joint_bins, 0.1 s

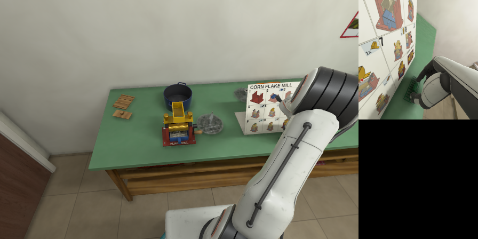R joints 41 36 100 -68 38 87, 499 -495 30, 0 0 -100, -1 -100 0, 24, tips 22 35 176, 22 99 178, 9 61 106, -14 57 94, -31 56 84. Torso joints 502. Base. Head -5 48. Camera 20 147 767, 67 -6 -74, -9 -100 0

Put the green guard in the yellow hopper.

128 128 128 128 128 128 19 128 131 128 128 125 128 128 128 128 128 128 128 128 128 128 128 128 128 128 128 128
